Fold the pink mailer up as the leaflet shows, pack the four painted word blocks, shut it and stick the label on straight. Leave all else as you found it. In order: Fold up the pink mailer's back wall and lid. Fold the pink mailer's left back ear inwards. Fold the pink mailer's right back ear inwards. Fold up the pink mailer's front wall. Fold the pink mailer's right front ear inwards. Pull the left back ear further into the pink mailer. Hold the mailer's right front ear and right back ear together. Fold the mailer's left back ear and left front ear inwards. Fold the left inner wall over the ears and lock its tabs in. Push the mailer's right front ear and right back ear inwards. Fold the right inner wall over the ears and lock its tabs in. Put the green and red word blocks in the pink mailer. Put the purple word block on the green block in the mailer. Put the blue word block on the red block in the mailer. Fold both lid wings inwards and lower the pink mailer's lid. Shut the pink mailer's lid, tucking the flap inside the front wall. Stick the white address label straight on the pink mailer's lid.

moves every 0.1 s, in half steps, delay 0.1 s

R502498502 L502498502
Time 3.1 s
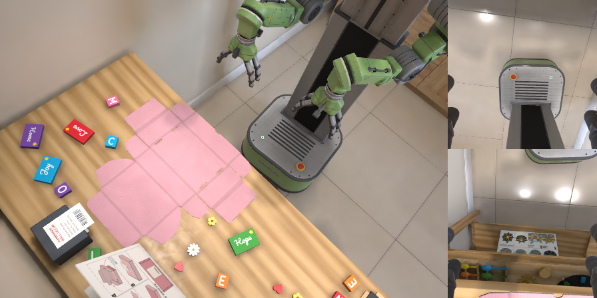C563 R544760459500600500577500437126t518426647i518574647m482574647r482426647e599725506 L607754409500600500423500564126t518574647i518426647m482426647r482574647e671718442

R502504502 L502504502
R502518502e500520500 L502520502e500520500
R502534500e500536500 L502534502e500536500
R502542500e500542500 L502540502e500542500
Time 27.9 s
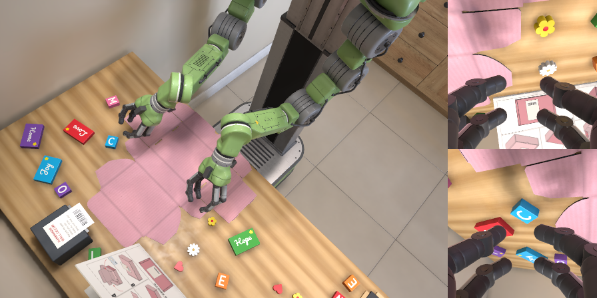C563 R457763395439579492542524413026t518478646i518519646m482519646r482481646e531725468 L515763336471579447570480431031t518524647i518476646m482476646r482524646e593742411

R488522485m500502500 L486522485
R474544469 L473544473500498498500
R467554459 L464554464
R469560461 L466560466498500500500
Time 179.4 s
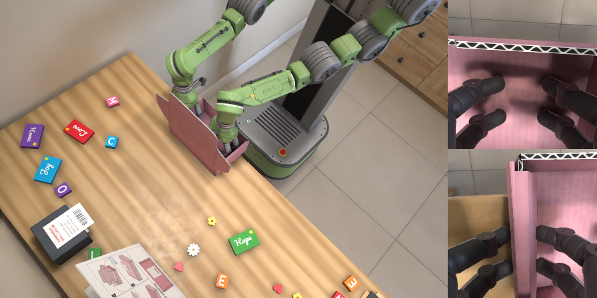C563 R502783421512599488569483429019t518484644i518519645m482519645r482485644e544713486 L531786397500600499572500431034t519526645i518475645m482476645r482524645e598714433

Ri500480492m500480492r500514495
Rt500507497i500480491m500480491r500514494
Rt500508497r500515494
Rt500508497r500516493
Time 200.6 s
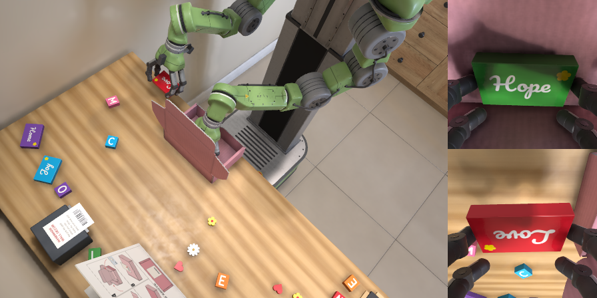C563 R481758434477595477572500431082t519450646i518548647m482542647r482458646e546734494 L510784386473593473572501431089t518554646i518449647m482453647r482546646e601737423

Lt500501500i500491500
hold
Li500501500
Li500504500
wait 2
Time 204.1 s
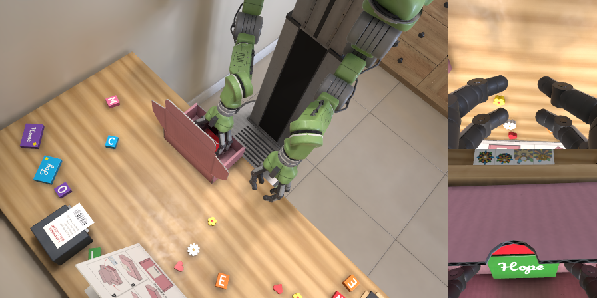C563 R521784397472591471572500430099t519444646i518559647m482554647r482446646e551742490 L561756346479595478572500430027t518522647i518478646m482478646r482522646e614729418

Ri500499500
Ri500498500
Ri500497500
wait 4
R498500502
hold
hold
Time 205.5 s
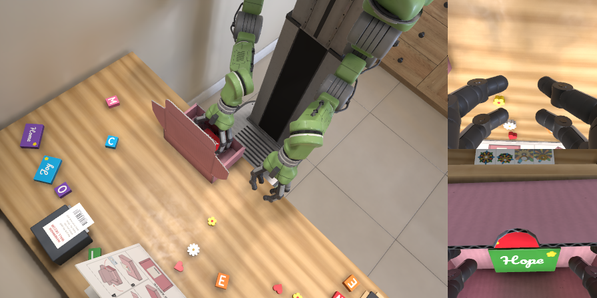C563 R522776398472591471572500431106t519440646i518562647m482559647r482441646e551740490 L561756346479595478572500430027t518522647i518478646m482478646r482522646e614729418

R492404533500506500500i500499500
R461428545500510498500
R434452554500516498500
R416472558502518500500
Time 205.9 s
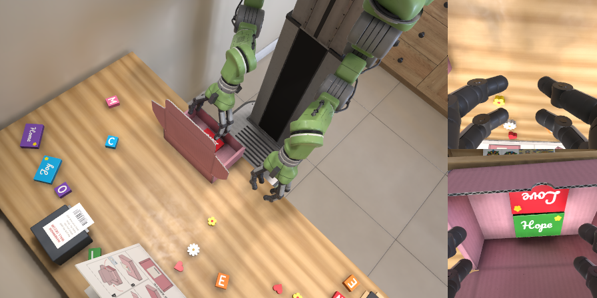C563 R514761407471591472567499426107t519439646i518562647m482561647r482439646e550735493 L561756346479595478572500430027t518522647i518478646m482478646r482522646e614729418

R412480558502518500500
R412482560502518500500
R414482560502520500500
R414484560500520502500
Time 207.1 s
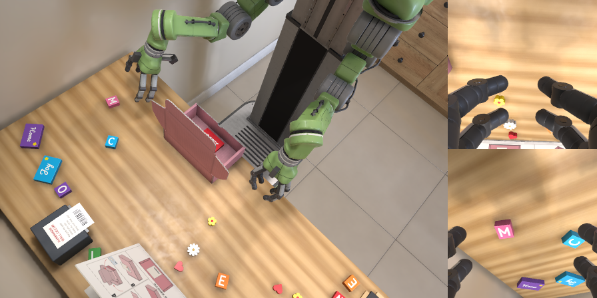C563 R452758431464593488530500405107t519438646i518562647m482561647r482439646e532730484 L561756346479595478572500430027t518522647i518478646m482478646r482522646e614729418

R399522483498518502500
R399520483498518502500
R399520483500520502500
R399520481500518502500
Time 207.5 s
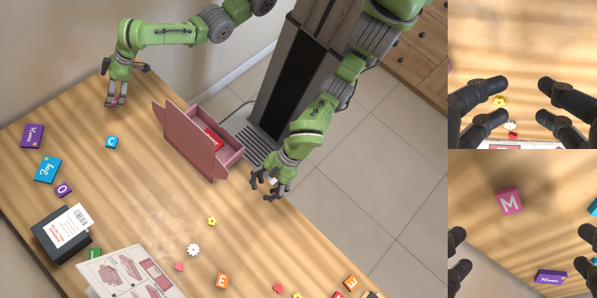C563 R434762428464593493519500402107t519438646i518562647m482561647r482439646e517726475 L561755346479595478572500430027t518522647i518478646m482478646r482522646e614729418

R397520481500518502500
R397520481500518502500
R405518483498518504500
R442510488498510504500
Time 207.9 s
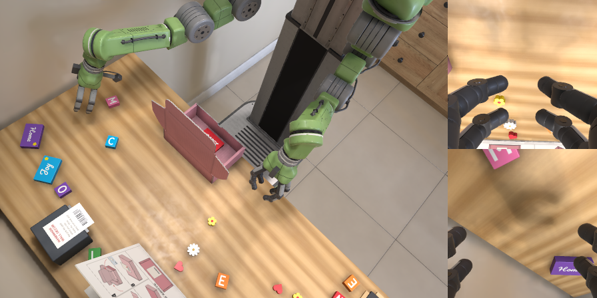C563 R412767425464593498506501400107t519438646i518562647m482561647r482439646e500717467 L561756346479595478572500431027t518522647i518478646m482478646r482522646e614729418

R481500496
R502496500
hold
hold
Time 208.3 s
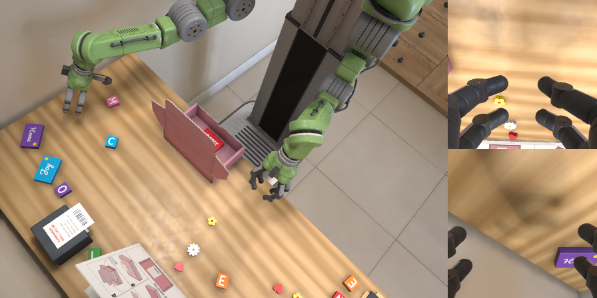C563 R410767424463593498505500400107t519438646i518562647m482561647r482439646e499716466 L561755346479595478572500430027t518522647i518478646m482478646r482522646e614729418

hold
R500500496
R502500496
hold
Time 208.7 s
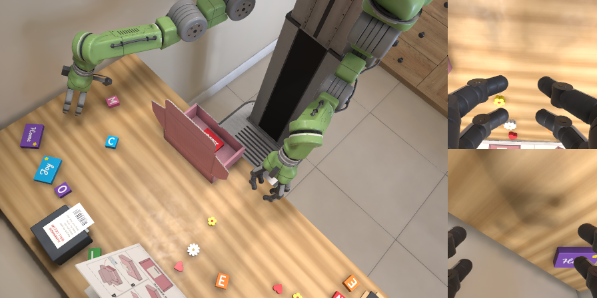C563 R410768424463593498505500400107t519438646i518562647m482561647r482439646e498716466 L561756346479595478572500430027t518522647i518478646m482478646r482522646e614729418

hold
R502498502
hold
B503500500
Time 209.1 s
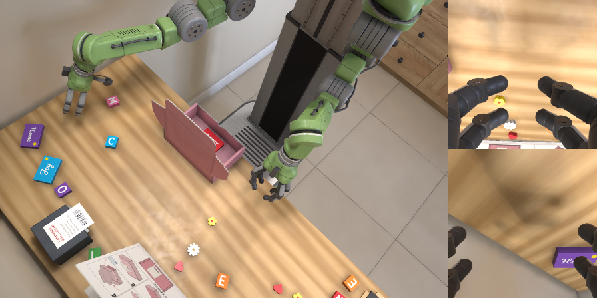C563 R410768424462593498505500400107t519438646i518562647m482561647r482439646e499716466 L561755346479595478572500430027t518522647i518478646m482478646r482522646e614729418

B511500500
B522500500
B533501500
B541501500
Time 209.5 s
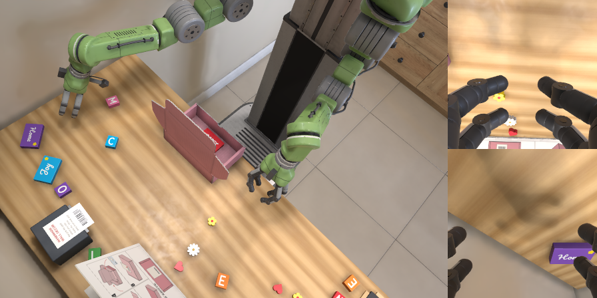C563 R403767417462593498505500400107t519438646i518562647m482561647r482439646e493716460 L554755340478595477572500430027t518522647i518478646m482478646r482522646e608729412

B547501500
B550501500
B550501500
B545501499
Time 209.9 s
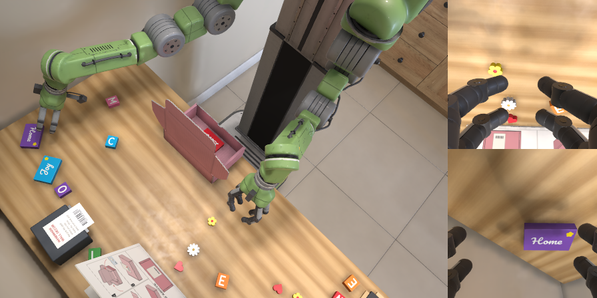C563 R388768401463593498505500400107t519438646i518562647m482561647r482439646e479716445 L539756324479595478572500430027t518522647i518478646m482478646r482522646e594729397

B538501500
B529501500
B518500500
hold
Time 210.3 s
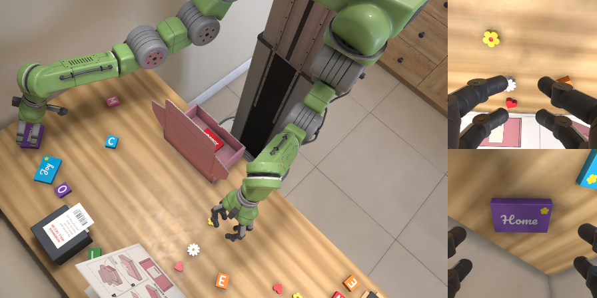C563 R381768394463593499505500400107t519438646i518562647m482561647r482439646e470716437 L532756316479595478572500430027t518522647i518478646m482478646r482522646e586729389

hold
hold
hold
hold
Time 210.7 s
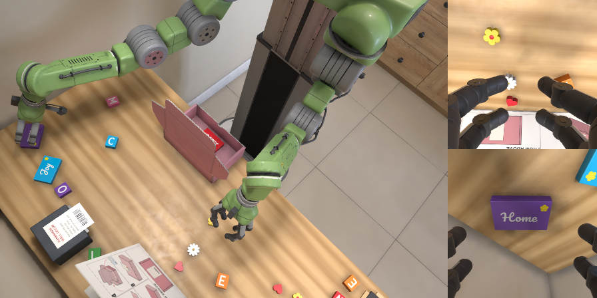C563 R381767395462593498505500400107t519438646i518562647m482561647r482439646e470716436 L533755317478595477572500430027t518522647i518478646m482478646r482522646e585729388

hold
hold
hold
hold
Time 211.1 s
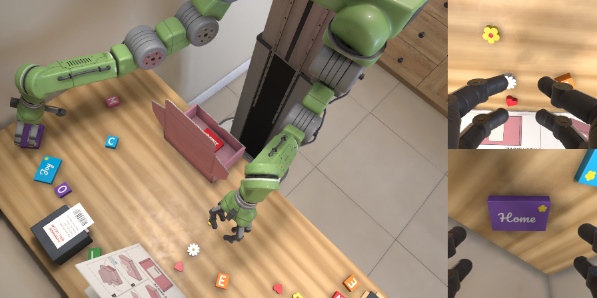C563 R381768394463593498505500400107t519438646i518562647m482561647r482439646e470716436 L532756316479595478572500430027t518522647i518478646m482478646r482522646e585729388

hold
R488526503500504500500t500501500i500499500m500499500r500501500
R472554503500506500500t500503500i500497500m500497500r500503500
R466568504500506500500t500504501i500495501m500495501r500505501
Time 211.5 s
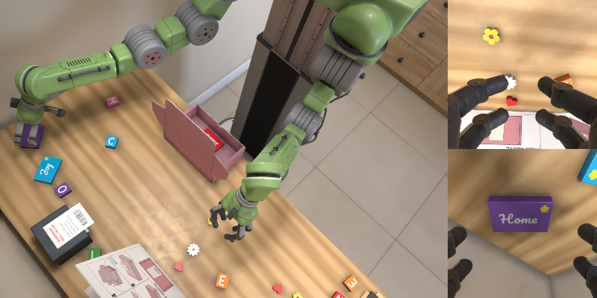C563 R377775395463593500502500400104t519440646i518560647m482560647r482440646e467715435 L532755317479595478572500430027t518522647i518478646m482478646r482522646e585729388

R470566503t500509501i500488502m500488502r500513502
R480550504t500501500i500497500m500497500r500503500
R490530503t500504500i500492500m500492500r500508500
R496512502t500496500i500505499m500506499r500494499
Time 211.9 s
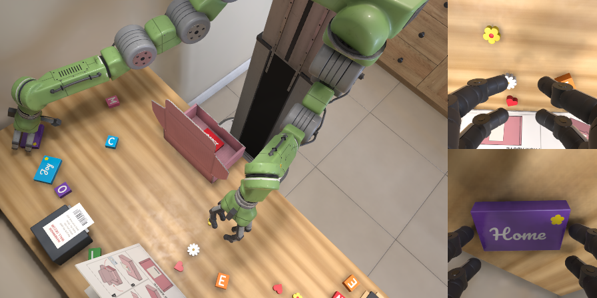C563 R373784395463593500501500400092t519445647i518553647m482552647r482448647e463714434 L532756317479595478572500430027t518522647i518478646m482478646r482522646e585729388

hold
Ri500507499
Rt500505499i500498499m500498499r500503499
Rt500508500i500490500m500491500r500510500
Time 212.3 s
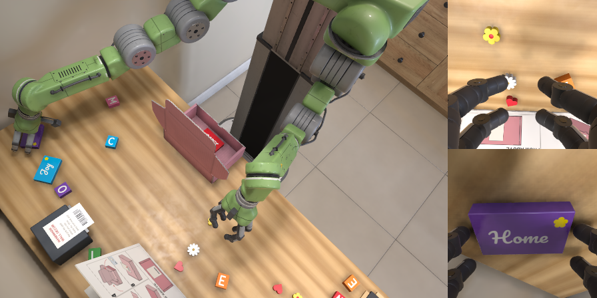C563 R373785395463593500501500400094t519445647i518556646m482556647r482445646e462714434 L532756317479595478572500430027t518522647i518478646m482478646r482522646e585729388

Rt500507500i500489500m500489500r500510500
Rt500502500i500494500m500495500r500506500
Ri500496500m500496500r500503500
Rt500496500i500498500m500499500
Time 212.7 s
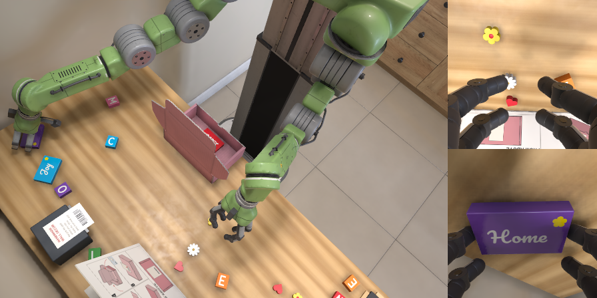C563 R373785395463593500501500400084t519449647i518549646m482548647r482453647e462714434 L532755317479595478572500430027t518522647i518478646m482478646r482522646e585729388

Rt500507500i500483499m500484499r500516499
Rt500522499i500467495m500468495r500532495
Rt500528497i500462492m500464492r500536492
Rt500520499i500473496m500485497r500515497
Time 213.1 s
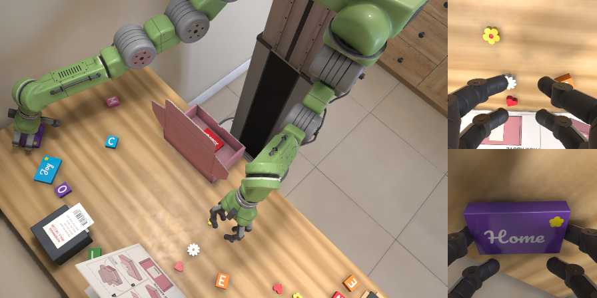C563 R373785395463593500501500400079t519450647i518544646m482520643r482481643e462714434 L532756317479595478572500430027t518522647i518478646m482478646r482522646e585729388

Rt500513499i500480498m500506502r500494502
Rt500509500i500485499m500517505r500483505
Rt500506500i500489500m500517504r500483504
Rt500505500i500492500m500514502r500487502
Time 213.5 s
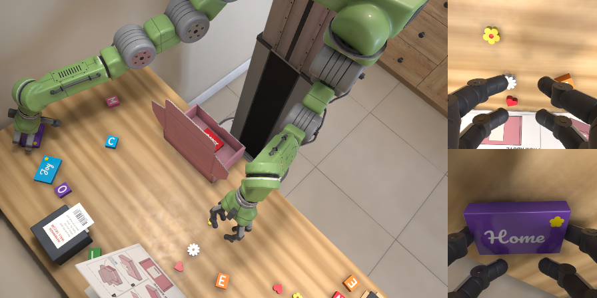C563 R373785395463593500501500400080t519449647i518545646m482531646r482469646e462714434 L532755317479595478572500430027t518522647i518478646m482478646r482522646e585729388

Rt500504500i500495500m500510500r500490500
R504498502t500503500i500496500m500507500r500493500
R504496504t500502500i500497500m500505500r500494500
Ri500497500m500504500
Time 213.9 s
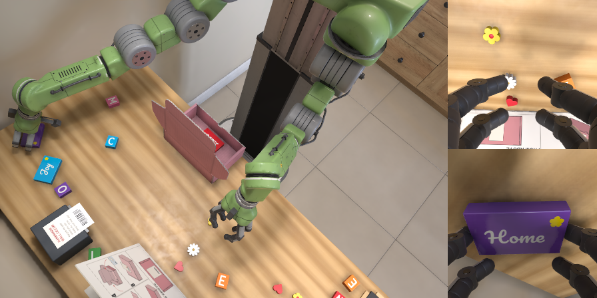C563 R373785395463593500501500400082t519448646i518546646m482540646r482461646e463714434 L532756317479595478572500430027t518522647i518478646m482478646r482522646e585729388

Rt500501500i500498500m500504500r500497500
Rr500498500
Rr500498500
R510480501i500498500
R522448501m500501500r500498500
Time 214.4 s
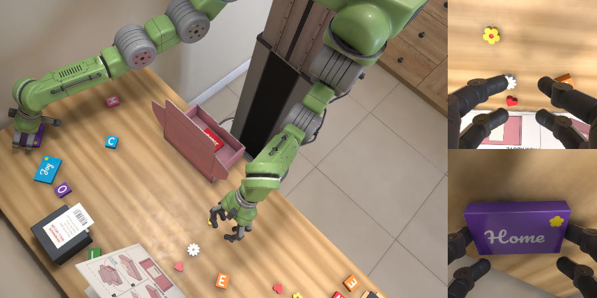C563 R374782395462593500501500400083t519447646i518546646m482543646r482458646e463715434 L532756317479595478572500430027t518522647i518478646m482478646r482522646e585729388

R532422500
R536412502
R530430503
R516464502
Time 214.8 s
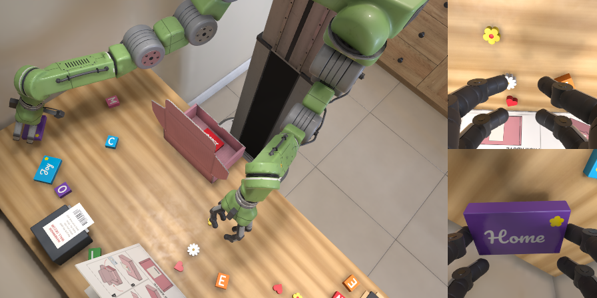C563 R380767395462592499501500400083t519448646i518546646m482544646r482457646e469715436 L532755317479595478572500430027t518522647i518478646m482478646r482522646e585729388

Rr500501500
Rm500499500
hold
hold
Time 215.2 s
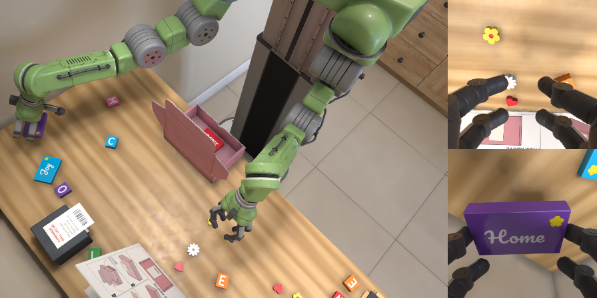C563 R380767395463593500501500400083t519447646i518546646m482543646r482457646e469715436 L532756317479595478572500430027t518522647i518478646m482478646r482522646e585729388

Rm500501500 B499500500
B491500500
B477500500
Rr500499500 B462500500
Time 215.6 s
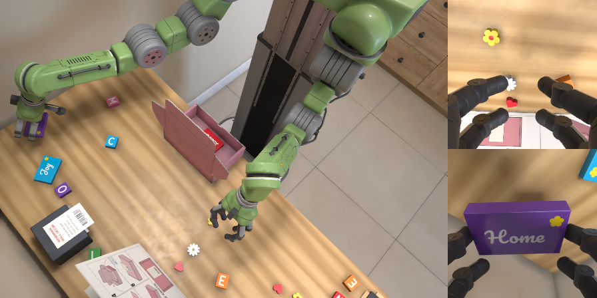C563 R382768397463593500501501400083t519448646i518546646m482544646r482457646e472715439 L534756318479595478572500430027t518522647i518478646m482478646r482522646e588729391

B450500500
B443500499
Rr500501500 B442500499
Ri500497500m500499500 B448500500
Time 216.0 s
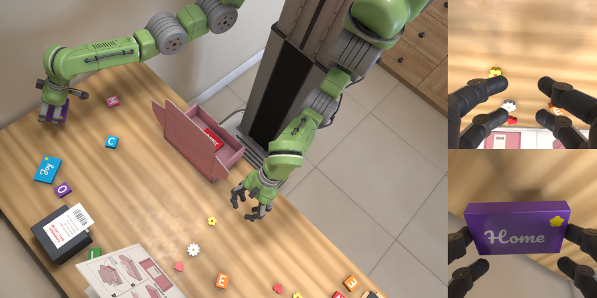C563 R400766415462593499501500400083t519447646i518546646m482544646r482457646e488715455 L552755336478595477572500430027t518522647i518478646m482478646r482522646e604729407

Rt500502500 B459500500
B475500500
Ri500498500
hold
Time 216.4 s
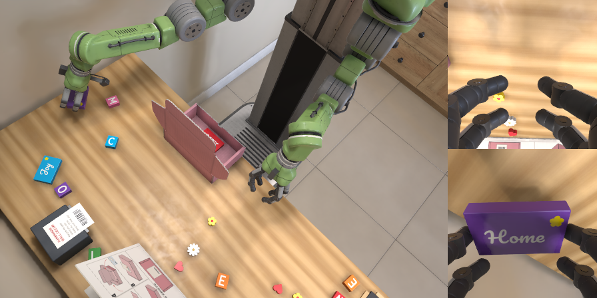C563 R408766423462593499501500400082t519448646i518546646m482543646r482458646e496715463 L560755345478595477572500430027t518522647i518478646m482478646r482522646e612729415

Rt500501500m500501500r500499500
hold
hold
hold
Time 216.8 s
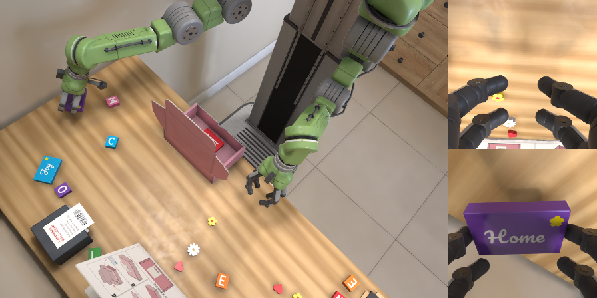C563 R407767422463593500501500400083t519447646i518546646m482544646r482457646e496715463 L559756343479595478572500430027t518522647i518478646m482478646r482522646e612729415

R504494504
Rr500501500
Rm500499500
hold
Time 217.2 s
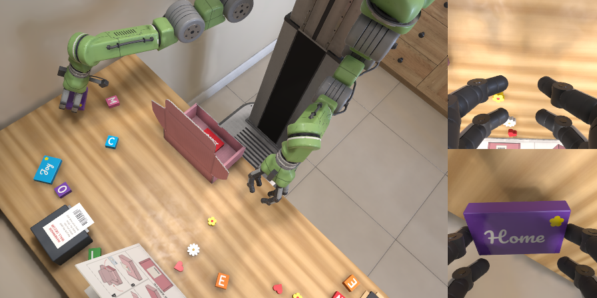C563 R407767422463593500501500400083t519447646i518546646m482544646r482457646e496715463 L559755343479595478572500430027t518522647i518478646m482478646r482522646e612729415

hold
R535490508500494500500
R576480517500486500500m500501500r500499500
R603476523500482500500
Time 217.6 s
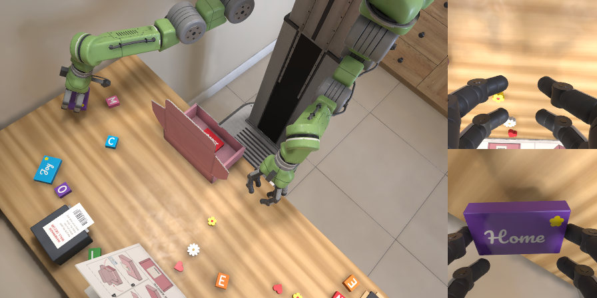C563 R416765424462593497507500400083t519447646i518546646m482544646r482457646e502719466 L559756343479595478572500430027t518522647i518478646m482478646r482522646e612729415

R609474522500482500500
R609476520500480498500
R607478520502480498500
R607478520502480498500t500502500m500499500r500501500
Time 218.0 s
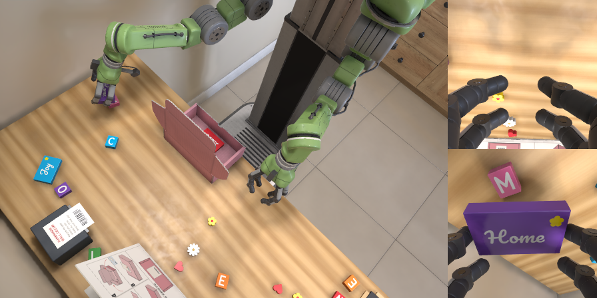C563 R436760428462592492520500402083t519447646i518546646m482544646r482457646e520726475 L559755343479595478572500430027t518522647i518478646m482478646r482522646e612729415

R607478520502480498500i500497500
R609478520500480498500
R609478522500480498500
R608480512502480498500i500498500
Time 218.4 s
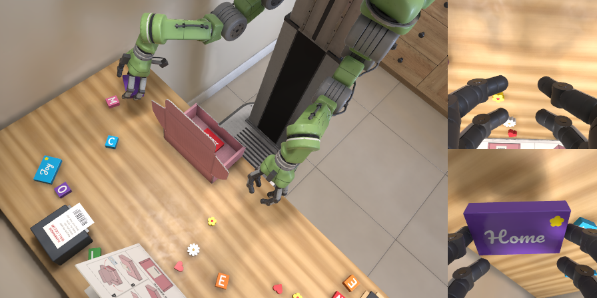C563 R458756432463592487533500406083t519448646i518546646m482543646r482458646e536729485 L559756343479595478572500430027t518522647i518478646m482478646r482522646e612729415

R606484498502480498500m500501500r500499500
R602494476502480496500e541502528
R595504453502478496500t500501500e526504515
R587512436500478498500e512504503
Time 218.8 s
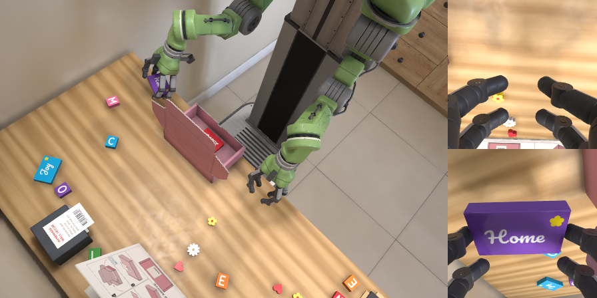C563 R482755426466592482549501413083t519447646i518546646m482544646r482457646e546730491 L559756343479595478572500430027t518522647i518478646m482478646r482522646e612729415

R580516426500480498500e506502495
R580516425500480498500e500502486
R580514425500480498500t500502501e500504480
R580516425500480498500
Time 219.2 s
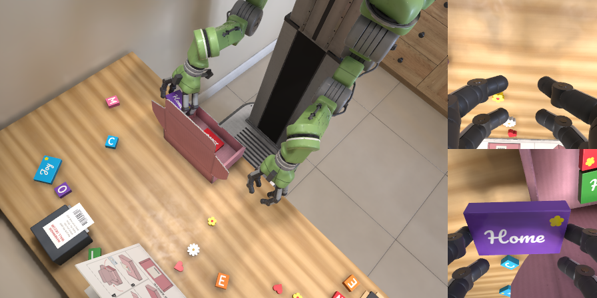C563 R496758412469593478559501419083t519447646i518546646m482544646r482457646e546730489 L559756343479595478572500430027t518522647i518478646m482478646r482522646e612729415

R578516425498480498500i500497500m500499500r500501500
R580516425498478498500t500503500i500496500m500498500r500502500
R578516425498480498500t500504500i500495500m500496500r500504500
R556510447500486498500t500503500m500497500r500503500
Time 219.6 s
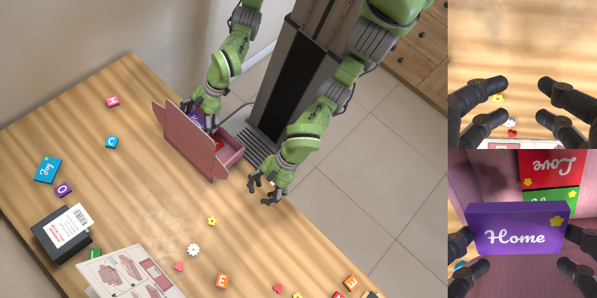C563 R512761396473593474570501428082t519448647i518546646m482542646r482459646e547731482 L559756343479595478572500430027t518522647i518478646m482478646r482522646e612730415

R528502477t500505500i500493500m500497500r500503500
Rt500504500i500494500m500499500r500501500
R500498502498498500500
Rt500503500i500495500m500501500r500499500
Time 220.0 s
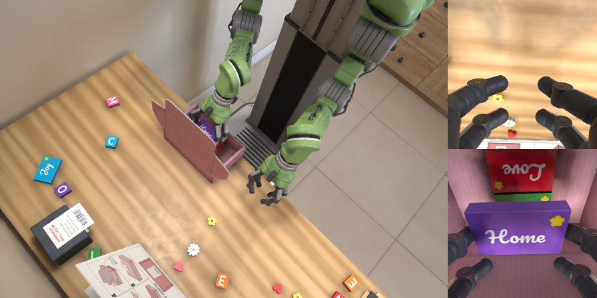C563 R516762392474593473572500431081t519449647i518546646m482540646r482461646e547730480 L559756343479595478572500430027t518522647i518478646m482478646r482522646e612729415

hold
hold
Rt500503500i500496500m500501500
Rr500499500
R500500504
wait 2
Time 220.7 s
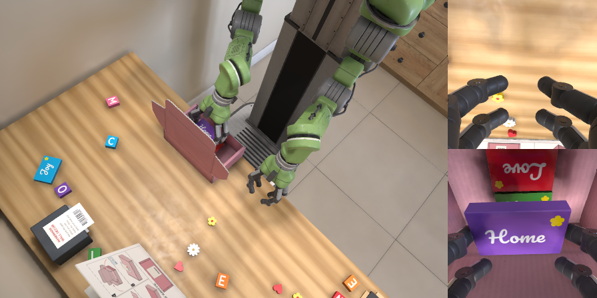C563 R516762393474593473572500431082t519448646i518546646m482541646r482460646e547731480 L559756343479595478572500430027t518522647i518478646m482478646r482522646e612729415

hold
R491528489e498498496 Le502490502
R482558480t500502500
R477572476
